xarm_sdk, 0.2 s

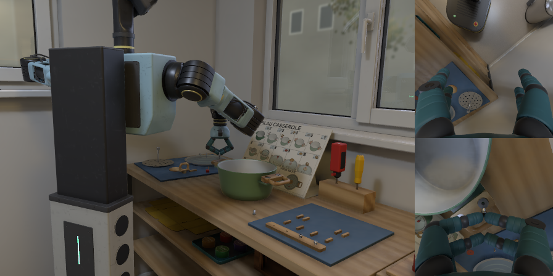R 533 -118 130, 0 0 -100, -42 91 0, 1, tips 19 -8 109, 19 9 109, -19 7 108, -19 -7 108. L 349 287 288, -1 0 -100, -30 95 0, 112, tips 19 66 131, 19 -66 131, -19 -66 131, -19 66 131. Base. Camera -799 -678 446, 89 42 -16, 42 -91 1
right.set_servo_cartesian([533.0, -118.4, 129.5, 179.9, -0.2, -155.4])
right.set_gripper_position(5)
right.move_thumb(18.6, -8.3, 109.3)
right.move_index(18.6, 8.6, 109.1)
right.move_middle(-18.6, 7.2, 107.9)
right.move_ring(-18.6, -7.0, 107.9)
left.set_servo_cartesian([349.4, 287.4, 288.5, 179.9, -0.4, -162.4])
left.set_gripper_position(850)
left.move_thumb(18.6, 66.1, 131.0)
left.move_index(18.6, -66.1, 131.0)
left.move_middle(-18.6, -66.1, 131.0)
left.move_ring(-18.6, 66.1, 131.0)
base.move(0.0, 0.0, 0.0)

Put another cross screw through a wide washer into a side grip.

right.set_servo_cartesian([533.2, -119.4, 128.2, 179.9, 0.1, -155.5])
right.set_gripper_position(0)
right.move_thumb(18.6, -6.6, 107.8)
right.move_index(18.6, 6.4, 107.7)
right.move_middle(-18.6, 6.8, 107.4)
right.move_ring(-18.6, -6.5, 107.4)
left.set_servo_cartesian([349.4, 287.5, 288.3, 179.9, -0.4, -162.4])
base.move(0.0, 0.1, 0.0)
